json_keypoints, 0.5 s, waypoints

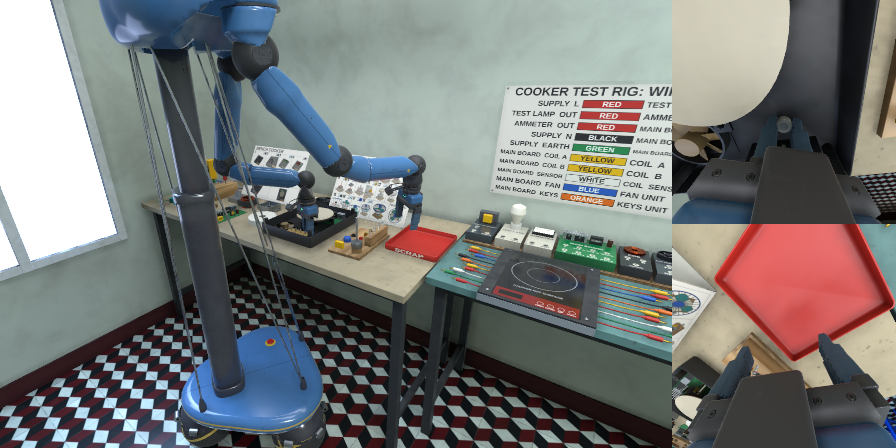R 614 -112 109, 0 16 -99, 3 -99 -16, 94. L 286 111 29, -1 0 -100, 20 -98 0, 21. Base. Camera -93 -1169 612, 34 86 -38, 93 -37 -2
{"right": {"points": [614.0, -131.6, 227.1, 612.9, -56.1, 117.8, 615.8, -168.5, 99.5]}, "left": {"points": [286.9, 111.0, 149.4, 290.4, 91.6, 29.3, 282.3, 131.3, 29.5]}, "base": [0.0, 0.0, 0.000]}

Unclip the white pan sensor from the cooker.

{"right": {"points": [614.1, -131.6, 227.0, 612.9, -56.0, 117.8, 615.8, -168.5, 99.4]}, "left": {"points": [286.6, 111.4, 142.1, 292.5, 82.0, 22.0, 280.4, 141.3, 22.1]}, "base": [-0.1, 0.0, 0.000]}
